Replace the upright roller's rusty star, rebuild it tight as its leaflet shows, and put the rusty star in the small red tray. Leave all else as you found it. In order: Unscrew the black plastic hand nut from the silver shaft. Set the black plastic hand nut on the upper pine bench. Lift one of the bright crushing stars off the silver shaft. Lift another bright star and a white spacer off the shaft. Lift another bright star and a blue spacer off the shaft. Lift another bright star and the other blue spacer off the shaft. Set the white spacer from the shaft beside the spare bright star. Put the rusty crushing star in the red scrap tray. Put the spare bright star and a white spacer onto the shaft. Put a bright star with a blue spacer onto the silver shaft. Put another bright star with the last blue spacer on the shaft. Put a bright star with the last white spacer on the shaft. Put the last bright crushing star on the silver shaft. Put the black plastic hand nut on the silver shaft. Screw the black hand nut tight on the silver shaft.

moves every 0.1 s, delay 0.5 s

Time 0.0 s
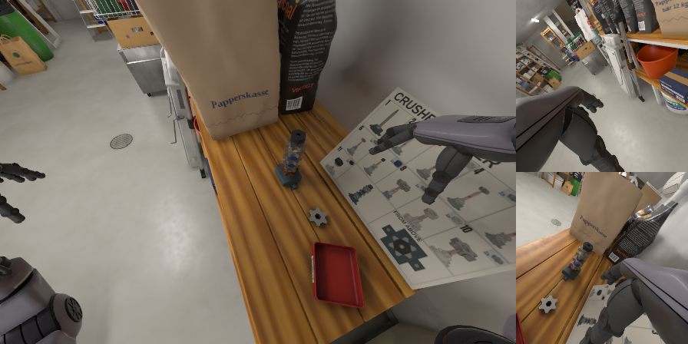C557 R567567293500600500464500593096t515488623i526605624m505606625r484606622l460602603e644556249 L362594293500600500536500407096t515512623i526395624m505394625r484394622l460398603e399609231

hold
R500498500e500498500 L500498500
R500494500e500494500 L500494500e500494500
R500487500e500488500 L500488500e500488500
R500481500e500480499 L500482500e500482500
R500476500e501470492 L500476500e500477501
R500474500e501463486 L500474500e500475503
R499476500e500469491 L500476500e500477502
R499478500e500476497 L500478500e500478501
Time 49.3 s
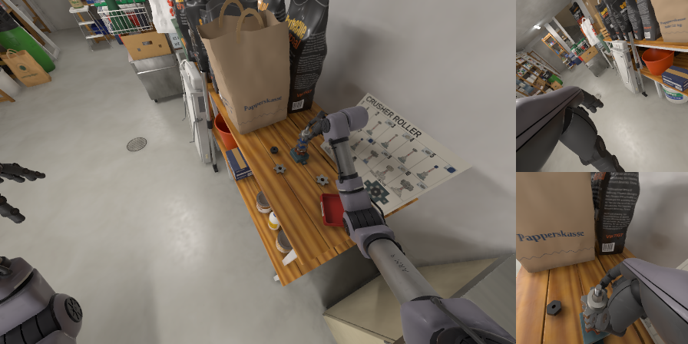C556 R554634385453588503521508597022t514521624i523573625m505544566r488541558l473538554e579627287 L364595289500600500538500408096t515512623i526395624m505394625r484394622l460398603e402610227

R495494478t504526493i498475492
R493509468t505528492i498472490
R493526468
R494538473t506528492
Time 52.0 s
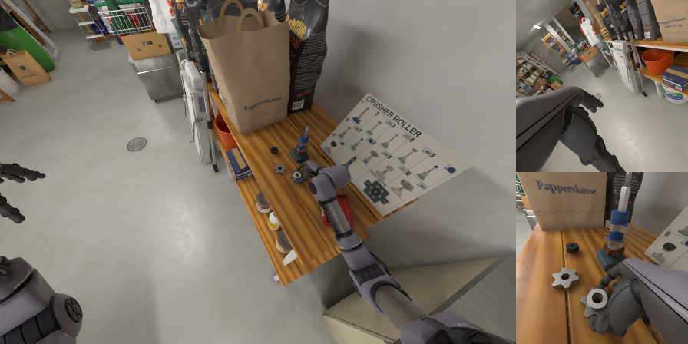C556 R547669353453588503521508597029t513516624i523575625m505545563r488543556l472540551e585650252 L364595289500600500538500408096t515512623i526395624m505394625r484394622l460398603e402610227

R502491500t500498500i500504501m500499503r500499502l500499502
R505481501t501497500i500505500m500499507r500498506l500499504
R514470508i500502500m500498507r500497507l500499504
R522465517t502498500i500499500m500499507r500498506l500499505
R526464529m500500505r500499505l500499504
R524468537t501500500r500500503l500499503
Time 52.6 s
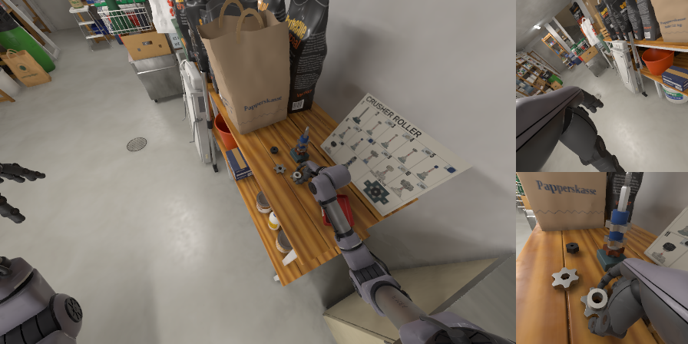C556 R547669353453588503521508597032t513515624i523579625m505545563r488543556l472540551e586650252 L364594289500600500538500408096t515512623i526395624m505394625r484394622l460398603e402610227

R521468541i500499500
R516468540m500500501l500500501
R505468538l500500501
R494471535
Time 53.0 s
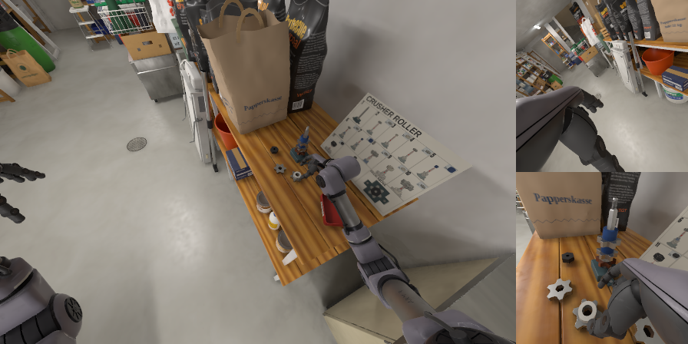C556 R554656358453588503521508597035t515512624i524582626m505543571r489540563l473538557e595643262 L364594289500600500538500408096t515512623i526395624m505394625r484394622l460398603e402610227

R485488524
R481507514t500501500i500498500
R483518506i500499500
R490519502t500508500i499492499m500500499l500500499
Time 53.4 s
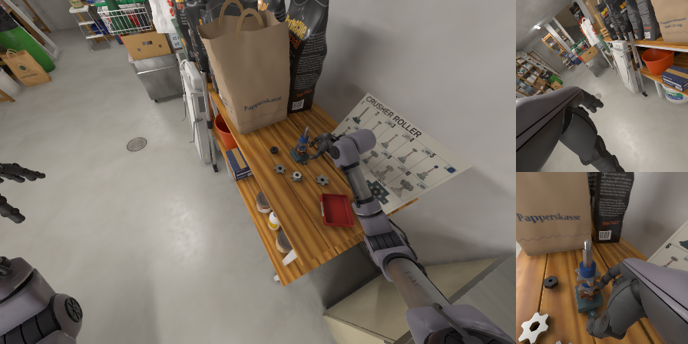C556 R562642375453588502521509597035t515512624i524580626m505543574r489540566l473538559e592632279 L364595289500600500538500408096t515512623i526395624m505394625r484394622l460398603e402610227

R496513500t500501500i500498500m500501500l500499500
Rt500502500i500497500l500499500
Rt500499500i500502500m500500501l500500501
Rt500501500i500498500
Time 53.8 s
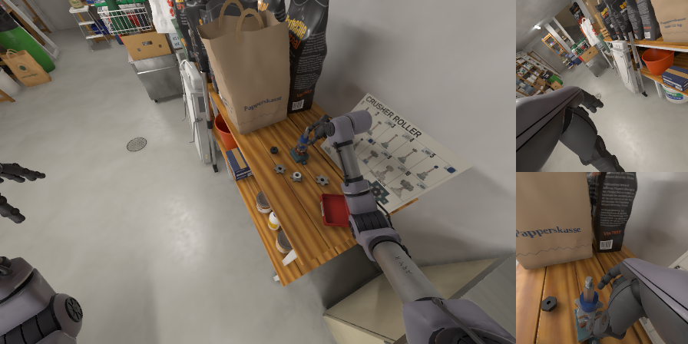C556 R555639385453588502521509597034t515513624i523580626m505543574r489540566l473538560e580629285 L364595289500600500538500408096t515512623i526395624m505394625r484394622l460398603e402610227

Rt500504500i500495500
Rt500505500
Rt500505500i500501500
Rt500501500i500501500
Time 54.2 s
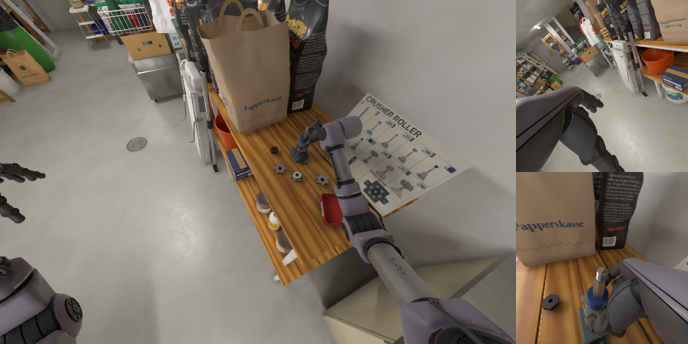C556 R554643385453588503521508597029t515516624i523576626m505544575r489540566l473537560e579631284 L364594289500600500538500408096t515512623i526395624m505394625r484394622l460398603e402610227

Rt501509499i499488498m500500498r500500499l500500498
Rt501520495i498477494m500500497r500500497l500500497
Rt502528492i497471490m500500497
Rm500500497r500500497l500500497
Rt504528492i498471490m500500497r500500497
Rm500500497l500500498
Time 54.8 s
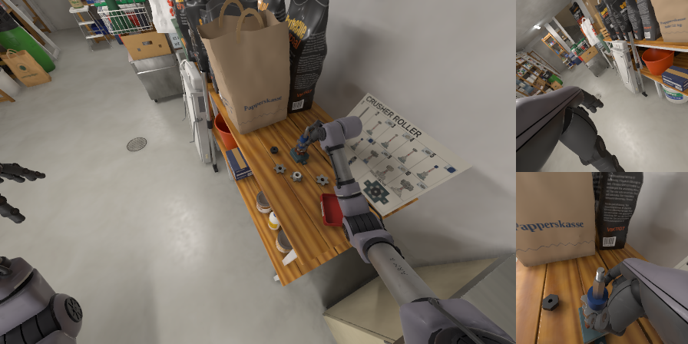C556 R554643385453588503521508597024t515520624i523574626m505544574r489540565l473537560e579631284 L364594289500600500538500408096t515512623i526395624m505394625r484394622l460398603e402610227

Rm500500497r500500497l500500498
hold
R501499500t505528492m500500497r500501497l500501498
R501492500
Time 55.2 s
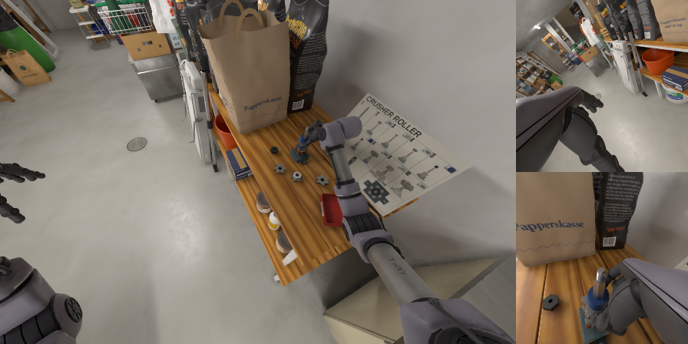C556 R553643385453588503521508597021t513522624i523572626m505544570r489540561l473537556e579631284 L364594289500600500538500408096t515512623i526395624m505394625r484394622l460398603e402610227

R500482500m500500497l500501498
R500467500r500501499
R501455500
R501449500t506527492m500501499r500501499l500501499
R499452500
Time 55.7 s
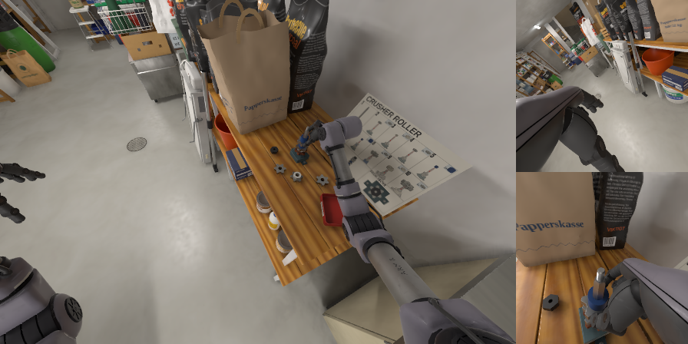C556 R553643385453588503521508597021t513522624i523572626m505544566r488541558l473538553e579630284 L364594289500600500538500408096t515512623i526395624m505394625r484394622l460398603e402610227

R493463497
R483475492
R469492486
R458505482
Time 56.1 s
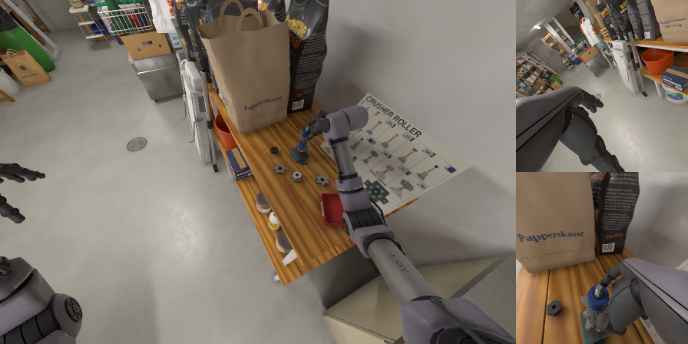C556 R553629385453588503522508597021t513522624i523572626m505544564r488542556l473539552e579624289 L364594289500600500538500408096t515512623i526395624m505394625r484394622l460398603e402610227

R455520483
R458532486
R465540491
R469546494
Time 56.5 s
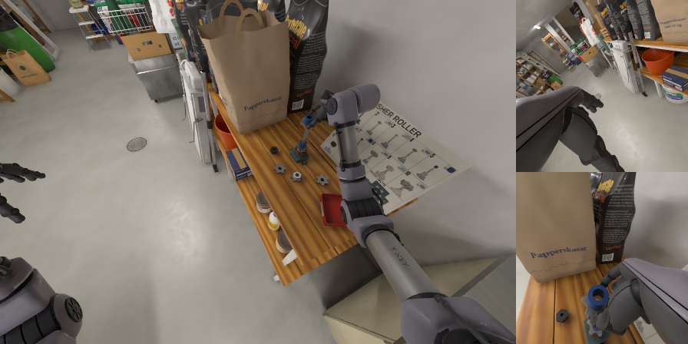C556 R549615382453588503522508597021t513522624i523572626m505545563r488542556l472540551e572622292 L364595289500600500538500408096t515512623i526395624m505394625r484394622l460398603e402610227

R471549496
R472548496
R474547496
R475548497t507528491r500501500l500501500
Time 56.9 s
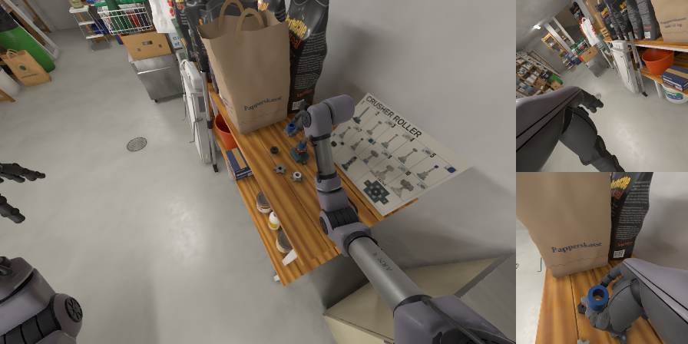C556 R531624375453588503521508597021t513522624i523572626m505545563r488542556l472540551e558631284 L364594289500600500538500408096t515512623i526395624m505394625r484394622l460398603e402610228

R481547498
R487545498
R494535499
R499522500t504521494i498477493
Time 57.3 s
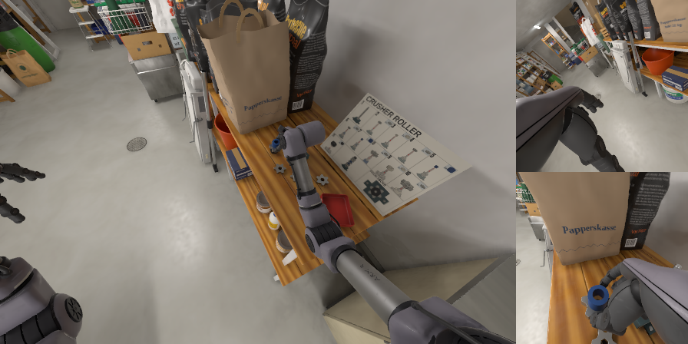C556 R518645373453588503521508597021t513522624i523572626m505545563r488542556l472540551e549638274 L364594289500600500538500408096t515512623i526395624m505394625r484394622l460398603e402610227

R501509501t501507499i499492499
R501503500t500499500i500501500
hold
Ri500502500
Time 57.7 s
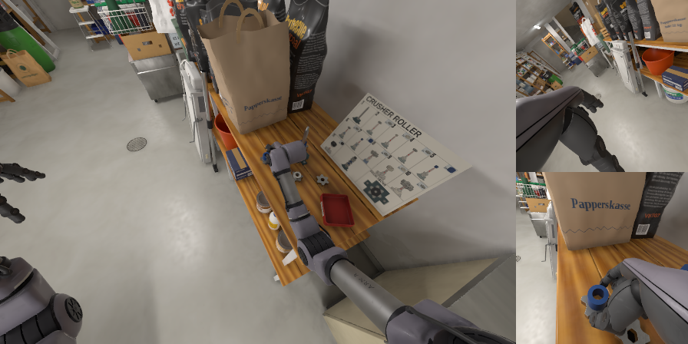C556 R511665372453588502521509597021t515522624i523572626m505545563r488543556l472540551e546641269 L364595289500600500538500408096t515512623i526395624m505394625r484394622l460398603e402610227

Rt500501500i500502500
Rt501499500i501504500
Rt501497500i501506500
Ri501507500
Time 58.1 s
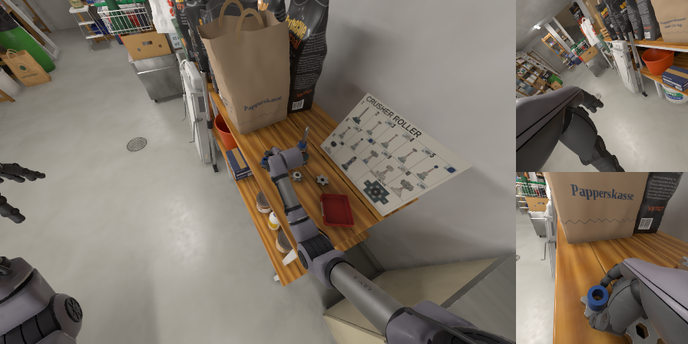C556 R511669372453588503521508597025t514519624i523572626m505545563r488543556l472540551e546642268 L364594289500600500538500408096t515512623i526395624m505394625r484394622l460398603e402610227

hold
Ri501505501
hold
hold
R502492499t500498500i501505500m500499505r500498504l500498504
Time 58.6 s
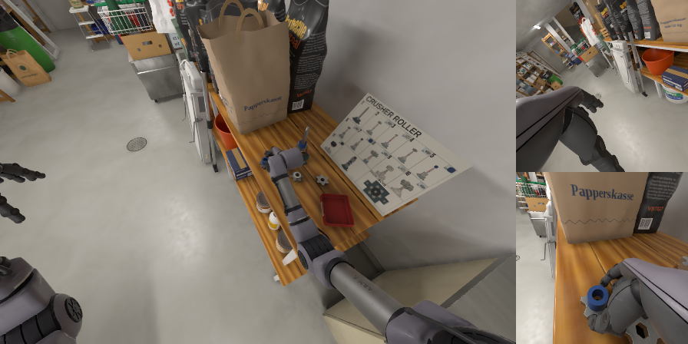C556 R511669372453588503521508597028t515517624i523576625m505545563r488543556l472540551e546642268 L364595289500600500538500408096t515512623i526395624m505394625r484394622l460398603e402610227

R506483499t500497500m500498507r500499505l501497505
R519473498t500497500i500501500m500499507r500499505l501498506
R533470495i500498500m500500506r500499505l500499504
R543473492i500497500r500499505l500500503
R548477491r500499504
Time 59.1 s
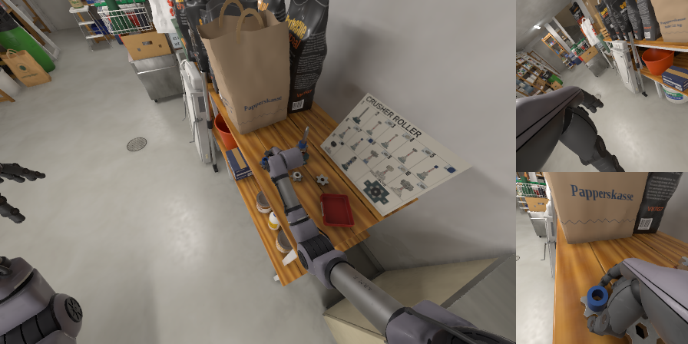C556 R511668372453588503521508597032t515515624i524581626m505544564r488542557l472540552e546642268 L364595289500600500538500408096t515512623i526395624m505394625r484394622l460398603e402610227

R551480490m500500501l500500501
R550482490
R552485492m500500501
R552489496
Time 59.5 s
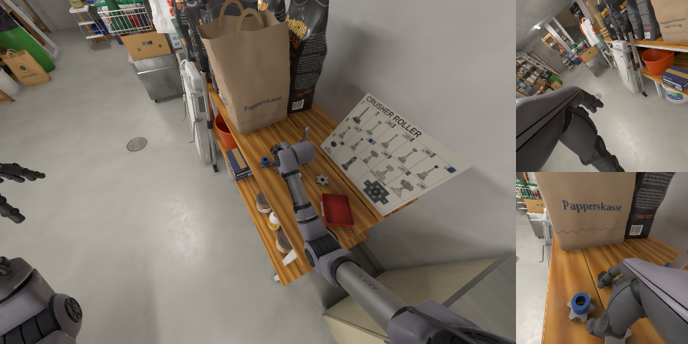C556 R524656370453588503522508597035t515513624i524582626m505543573r489541564l473538558e556643270 L364594289500600500538500408096t515512623i526395624m505394625r484394622l460398603e402610227

R546492505
R537494516
R519493530
R501492540
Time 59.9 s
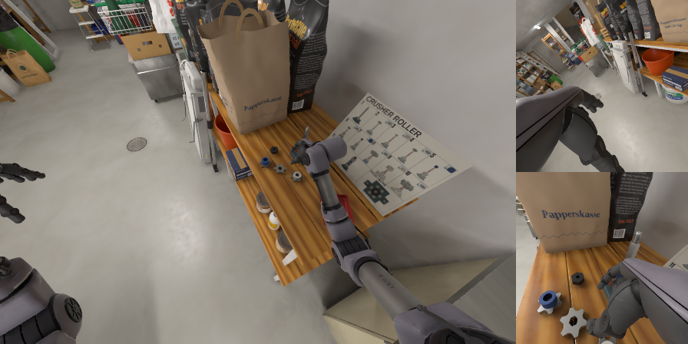C556 R546648367453588503522508597034t515513624i524581626m505543574r489540566l473538559e580642270 L364594289500600500538500408096t515512623i526395624m505394625r484394622l460398603e402610227

R487502536
R482514524t500501500i500498500
R484521512
R489519504t500508500i499492499m500500499r500500499l500500499
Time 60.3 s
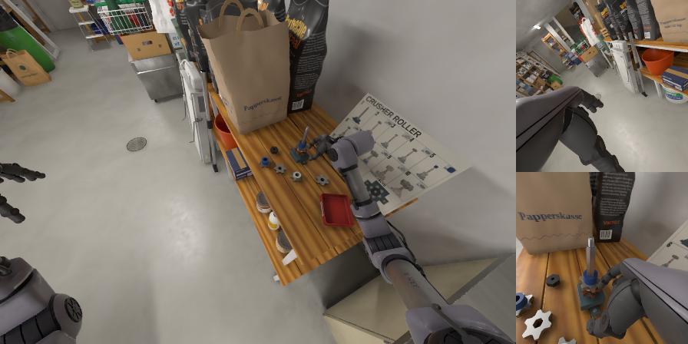C556 R561645373453588503521508597034t515512624i524581626m505543574r489540566l473538559e593635274 L364595289500600500538500408096t515512623i526395624m505394625r484394622l460398603e402610227

R495513500t500501500i500498500m500501500r500500501l500500501
R498505500t500502500i500497500r500500501
Rt500499500i500502500l500500501
Rt500501500i500498500
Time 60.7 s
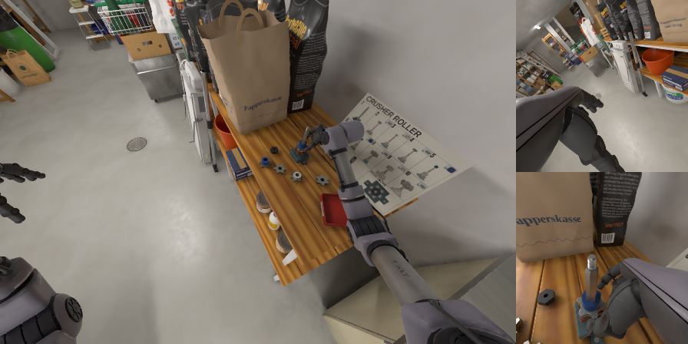C556 R555649385453588502521509597033t515513624i523579626m505543574r489540566l473538559e581632282 L364594289500600500538500408096t515512623i526395624m505394625r484394622l460398603e402610227

Rt500504500i499495500m500499500
Rt500505500r500500499
Rt500505500i500499500
Rt500501500i500498500
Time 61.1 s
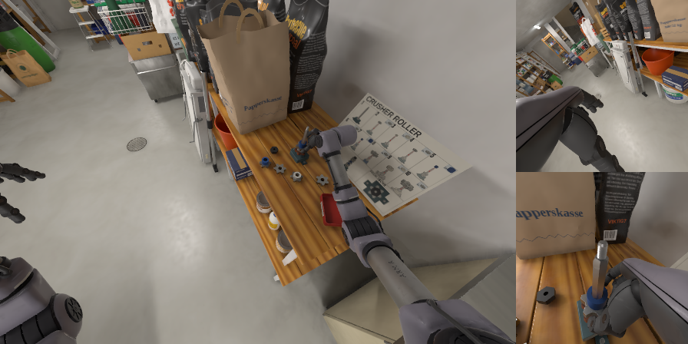C556 R554652385453588503521508597029t515516624i523576626m505544574r489540567l473538560e579633281 L364594289500600500538500408096t515512623i526395624m505394625r484394622l460398603e402610227

Rt501510498i499487497m500500498r500500499l500500498
Rt502521495i498476493m500500497r500500497
Rt503528492i498470490m500500497l500500497
Rm500500497r500500497
Rt503520495i498477493m500500497r500500497l500500498
Rt503511498i499485497m500500497l500500498
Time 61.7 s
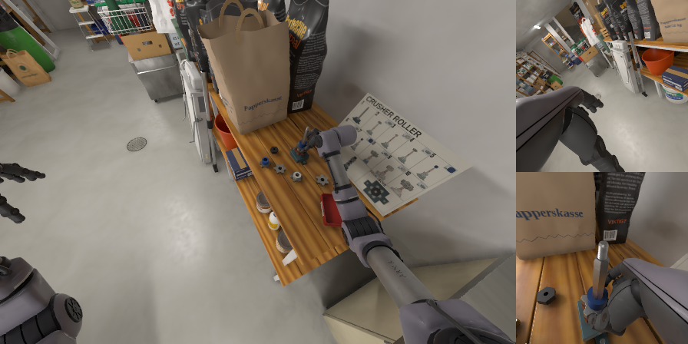C556 R554652385453588503521508597024t515519625i523574626m505543574r489540566l473538560e579633281 L364594289500600500538500408096t515512623i526395624m505394625r484394622l460398603e402610227

Rm500500497r500500497l500500498
Rt503512498m500500497l500500498
R500499500m500500497r500501497l500501498
R500493500
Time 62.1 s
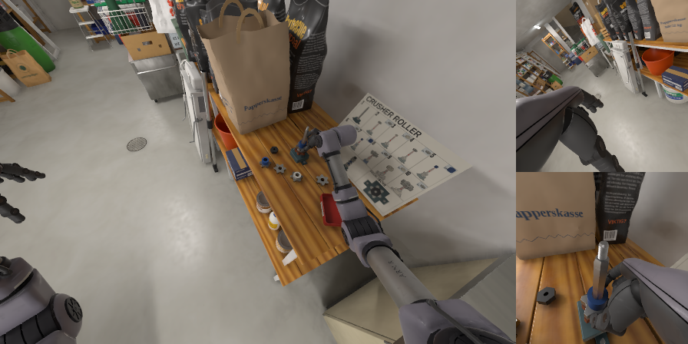C556 R554652385453588503521508597021t513522624i523572626m505543570r489540562l473538557e579633281 L364594289500600500538500408096t515512623i526395624m505394625r484394622l460398603e402610227

R500484500t503514497i499483495m500501498r500501498l500501498
R500469500t503517496i498480494m500501498r500501499l500501498
R500459500t503520495i498478493r500501499
R500452500t503516497i498480495m500501499r500501499l500501499
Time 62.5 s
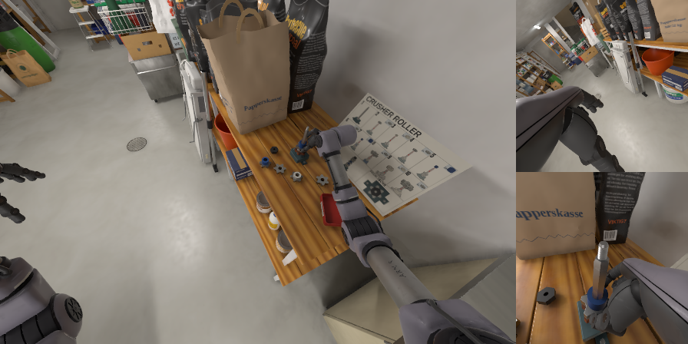C556 R554652385453588503521508597022t514521624i523572626m505543566r489540559l473538554e579633281 L364594289500600500538500408096t515512623i526395624m505394625r484394622l460398603e402610227

R500450500t504519496i498478494r500501499l500501499
R500453500t505522494i498475492
R500455499t504519495i498478493
R498466494t504517496i498480494m500500499
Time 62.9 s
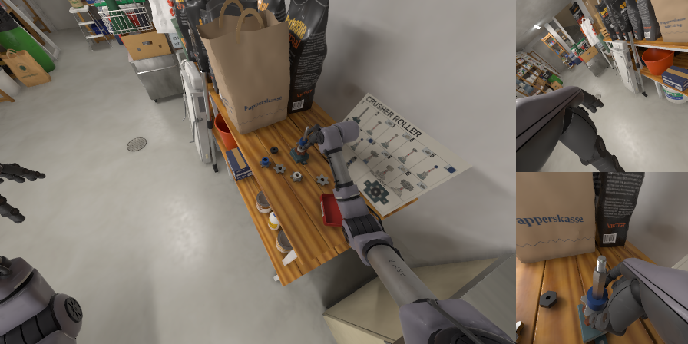C556 R554644385453588503522508597022t514521624i523572626m505544564r488542557l473539552e579630284 L364594289500600500538500408096t515512623i526395624m505394625r484394622l460398603e402610227

R495476488t504514497i499484496
R490492475t504518496i498482495
R485506465t504521495i498479494
R482520461t504524494i498476492
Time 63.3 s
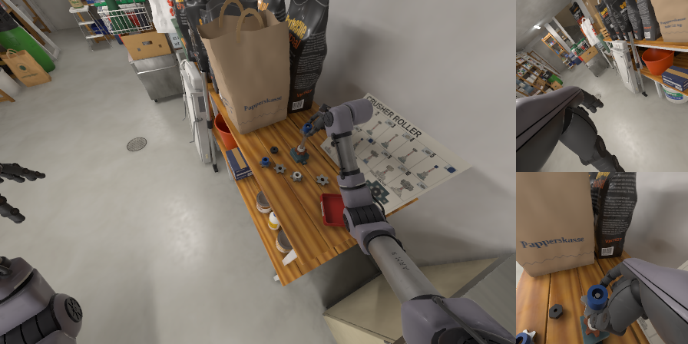C556 R554623385453588503522508597022t514521624i523572626m505545563r488543556l472540551e578622291 L364594289500600500538500408096t515512623i526395624m505394625r484394622l460398603e402610227

R481529463t504526493i498474491
R481535466t505529492i498471490
R481538468
R481538470i498472490
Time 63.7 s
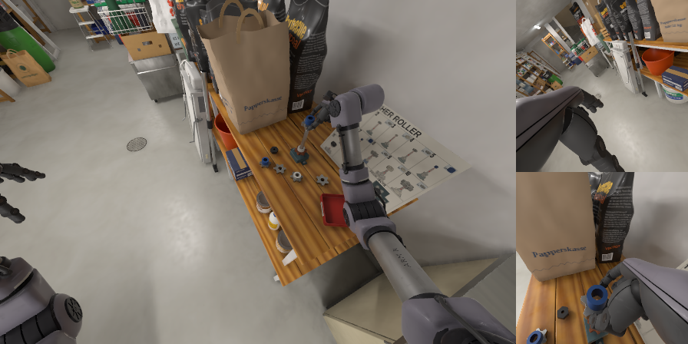C556 R551616377453588503522508597023t514520624i523571626m505545562r488543556l472540551e579626288 L364594289500600500538500408096t515512623i526395624m505394625r484394622l460398603e402610227

R481538471
R481538471
R482538470
R482538471
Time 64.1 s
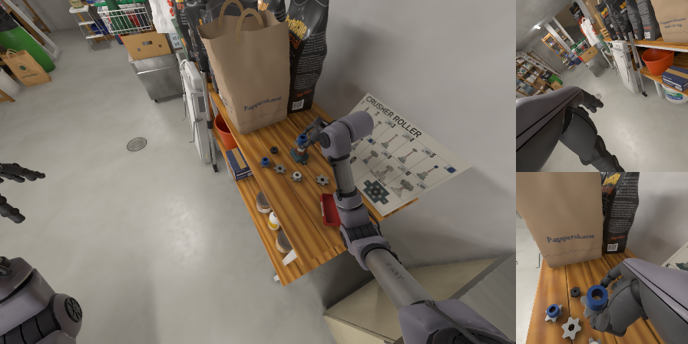C556 R543628361453588504522508597022t514520624i523571626m505545562r488543556l472540551e576640274 L364595289500600500538500408096t515512623i526395624m505394625r484394622l460398603e402610227

R483539473
R487540480
R492540487
R497530494
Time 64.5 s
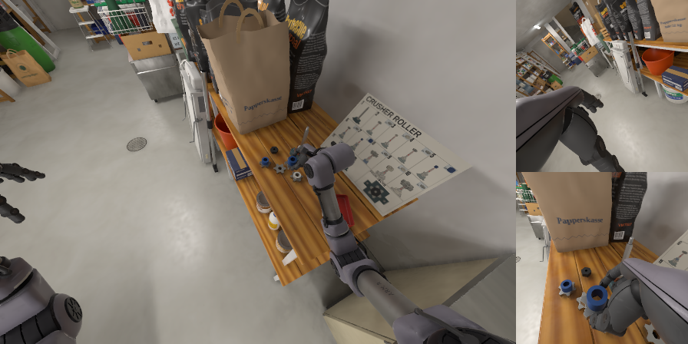C556 R535645348453588503522508597022t514520624i523571626m505545562r488543556l472540551e568651256 L364594289500600500538500408096t515512623i526395624m505394625r484394622l460398603e402610227

R499519498t505523494i498479493
R500508501t501508499i499493499
R500502500t500499500i500501500
hold
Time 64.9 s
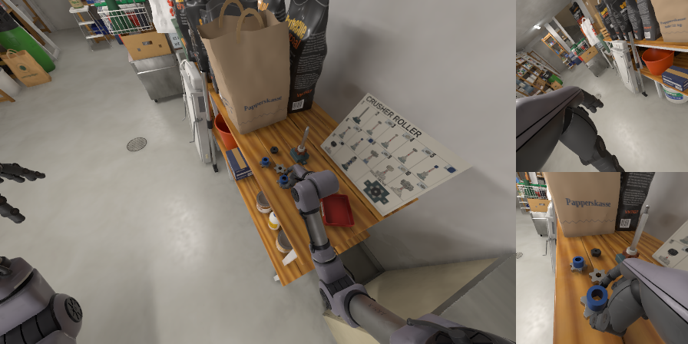C556 R529662338453588503521508597022t514520624i523571626m505545562r488543556l472540551e561656240 L364594289500600500538500408096t515512623i526395624m505394625r484394622l460398603e402610227

Ri500501500
Rt500500499i500501500
Rt500498500i500503500
Rt501497500i501506500m500499503r500499503l500499502
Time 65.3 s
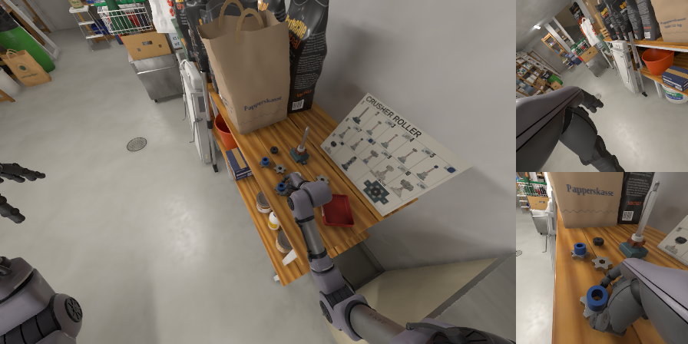C556 R528669337453588503521508597024t514519624i523571626m505545562r488543556l472540551e562656237 L364594289500600500538500408096t515512623i526395624m505394625r484394622l460398603e402610227

Ri501507500m500498507r500499505l500499504
Rt501499500m500498508r500499505l500499505
Rt501501500i501505500m500499507r500499506l500499505
Rm500501505r500499505l500499504
Rr500499504l500499503
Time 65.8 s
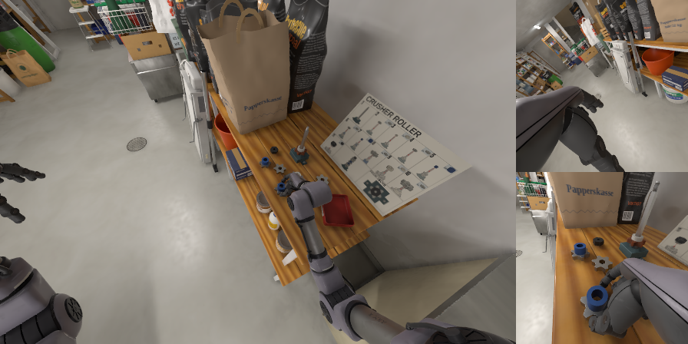C556 R528669337453588503521508597027t513516624i523572625m505545562r488543556l472540551e562656237 L364595289500600500538500408096t515512623i526395624m505394625r484394622l460398603e402610227

Ri500503501m500501502l500499502
Ri500502501m500500501
R501500500t500498500i500504501
R502493500
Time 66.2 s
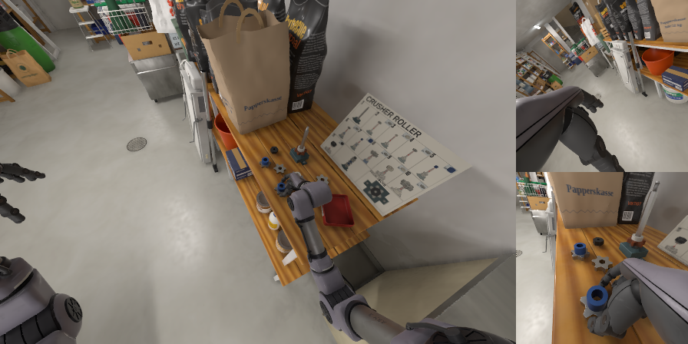C556 R528669337453588503521508597029t515515624i523577625m505543571r489541563l473538557e562656237 L364595289500600500538500408096t515512623i526395624m505394625r484394622l460398603e402610227

R504485501i500504500
R513476506i500500499
R524473512i500498499
R531478524
R532485533i500498500
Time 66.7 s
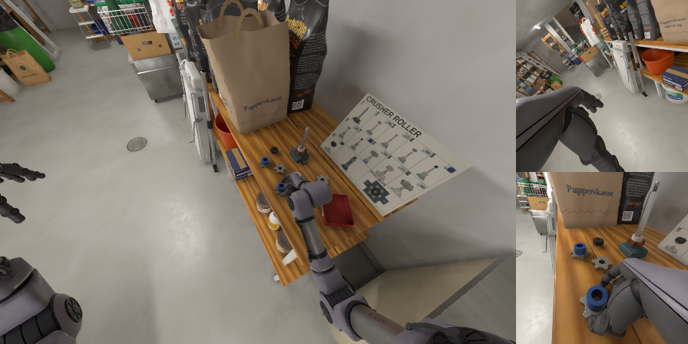C556 R529668337453588503521508597031t515515624i523579626m505544574r489540565l473537559e562656238 L364595289500600500538500408096t515512623i526395624m505394625r484394622l460398603e402610227

R533488539
R533489540
R532489539
R532489539
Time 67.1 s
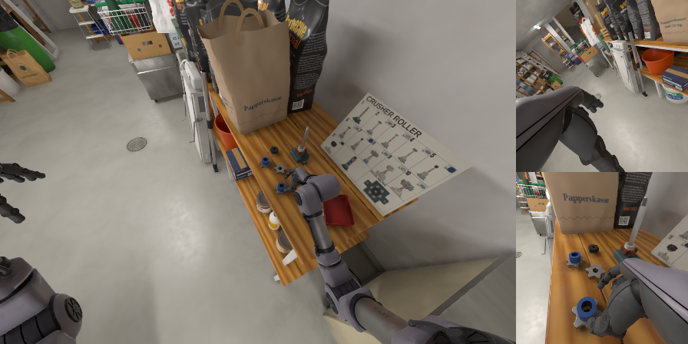C556 R536659341453588503521508597032t515514624i523580625m505544574r489540565l473537559e574653248 L364594289500600500538500408096t515512623i526395624m505394625r484394622l460398603e402610227

R532489540
R527489541
R512488540
R496491537
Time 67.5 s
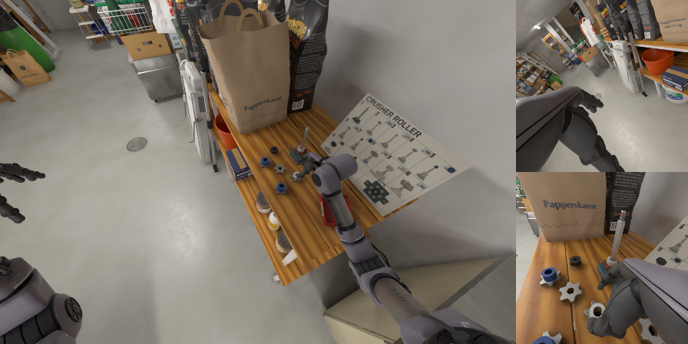C556 R549654357453588502521509597032t515514624i523578625m505544574r489540565l473537559e590644263 L364594289500600500538500408096t515512623i526395624m505394625r484394622l460398603e402610227

R484504526
R480517514t500501500i500499500
R483523504
R489519501t501506500i500495500m500500499
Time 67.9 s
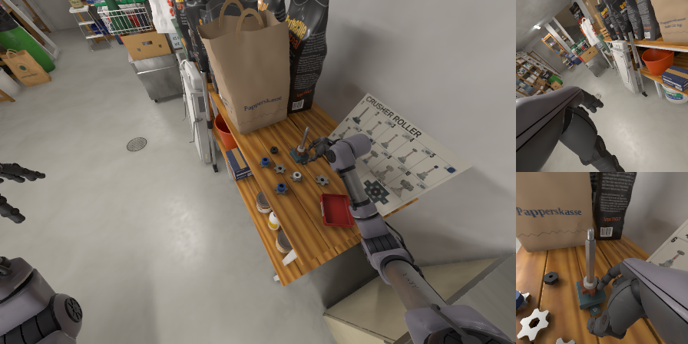C556 R561649375453588502521509597032t515514624i523578625m505544574r489540565l473537559e591634276 L364595289500600500538500408096t515512623i526395624m505394625r484394622l460398603e402610227

R496512500t500501500i500499500m500500501
Rt500501500i500499500m500500501
Rt500507499i499493499m500500499r500500499l500500499
R499500500t500501500i500499500m500499500r500500501l500500501
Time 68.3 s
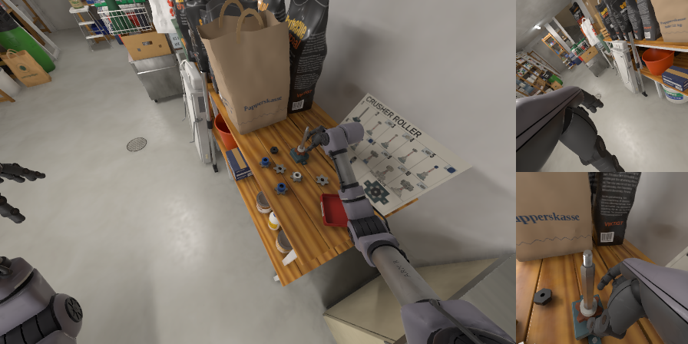C556 R555652385453588502521509597031t515514624i523578625m505544574r489540565l473537559e580633281 L364595289500600500538500408096t515512623i526395624m505394625r484394622l460398603e402610227

Rt500503500i500498500m500499500l500500501
Rt500503501i500497501m500500501
Ri500496500
Rt500504500i500496500
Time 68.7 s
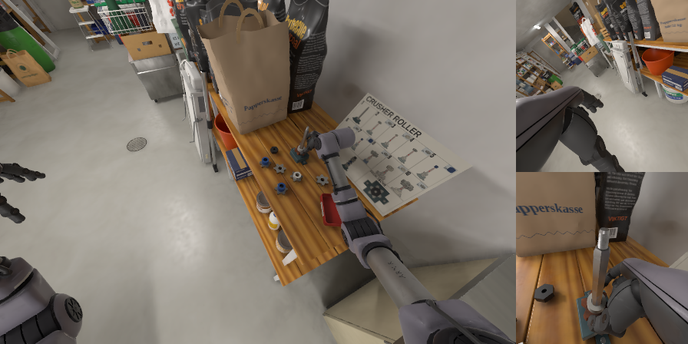C556 R554656385453588503521508597027t515517624i523575625m505544574r489540565l473537559e579634280 L364595289500600500538500408096t515512623i526395624m505394625r484394622l460398603e402610227

Rt500505500i500495500
Rt500505500
Rt500503499i500498499
Rt501509497i500492497m500500498r500500498l500500498
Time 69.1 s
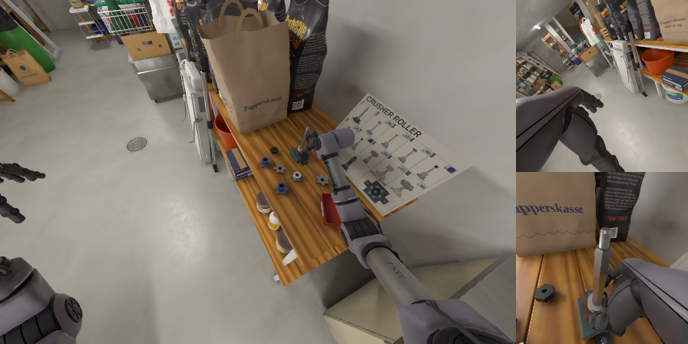C556 R554656385453588503521508597020t515522624i523570626m505543574r489540566l473537560e579634280 L364594289500600500538500408096t515512623i526395624m505394625r484394622l460398603e402610227

Rt501515495i499486495m500500497r500500497l500500497
Rt502516496i499484495m500500497
Ri499484495m500500497r500500497l500500497
Rm500500497r500500497
Rm500500497l500500498
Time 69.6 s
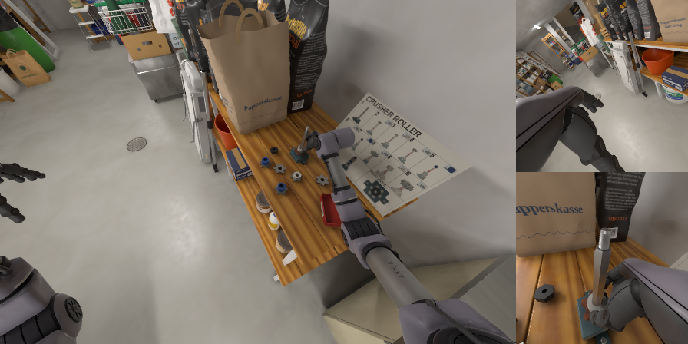C556 R554656385453588503521508597016t515525625i522568626m505543574r489540566l473537560e579634280 L364595289500600500538500408096t515512623i526395624m505394625r484394622l460398603e402610227

Rm500500497r500500497l500500498
R500499500
R500492500m500500497r500501497l500501498
R500482500
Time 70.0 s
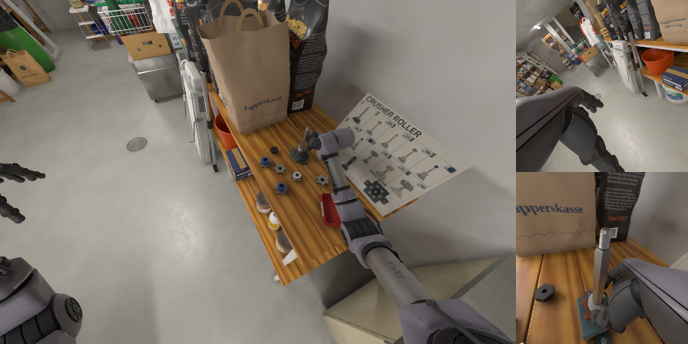C556 R554656385453588503521508597013t514527624i522568625m505544570r489541562l473537556e579634280 L364594289500600500538500408096t515512623i526395624m505394625r484394622l460398603e402610227

R501467500m500500497r500501498l500501498
R500454500
R500448500
R500447500m500501499r500501499l500501499
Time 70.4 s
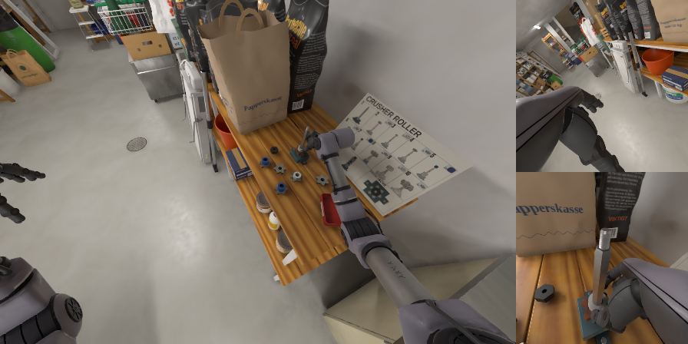C556 R553655385453588503521508597014t514527624i522567625m505544567r488541559l473538553e579634281 L364594289500600500538500408096t515512623i526395624m505394625r484394622l460398603e402610227

R501449501
R501453500
R503466495
R507481489500500499500
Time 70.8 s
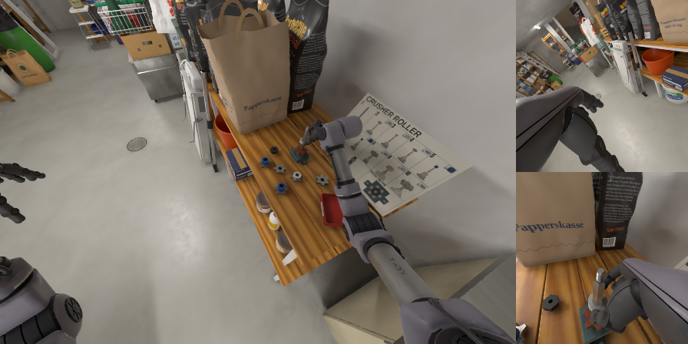C556 R553637385453588503522508597014t514527624i522567625m505544564r488542557l473539552e579629285 L364594289500600500538500408096t515512623i526395624m505394625r484394622l460398603e402610227

R514500479500500498500
R520514471499500498500
R525522464499499497500
R526524462500499497500
